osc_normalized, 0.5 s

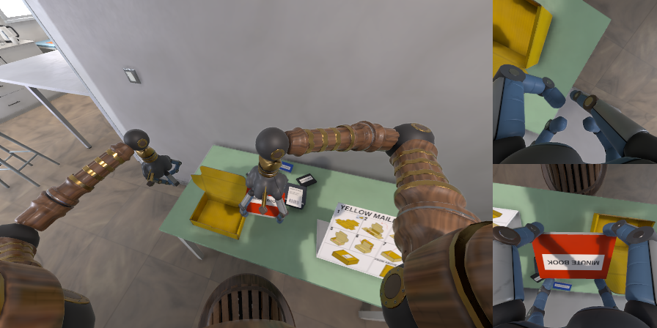R 413 -88 311, 0 -1 -100, 86 52 -1, 150, tips 0 -89 179, 83 -2 179, -2 81 179, -81 0 179. L 618 356 177, 1 -8 -100, -79 61 -5, 14, tips 0 -1 178, 34 0 132, 0 -34 132, -34 0 132. Base. Camera 115 -4 865, 66 -4 -75, -6 -100 0

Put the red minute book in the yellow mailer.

[0.081, 0.594, -0.328, -0.005, -0.004, -0.087, -0.38, 0.000, 0.023, -0.003, -0.027, 0.000, -0.001, 0.003, -0.018, 0.000, 0.021, -0.003, 0.000, 0.000, 0.003, -0.001, 0.000, 0.000, 0.000, 0.86, 0.000, 0.000, 0.000, 0.000, 0.000, 0.000, 0.000, 0.000, 0.000, 0.000, 0.000, 0.000, 0.000, 0.000, 0.000]
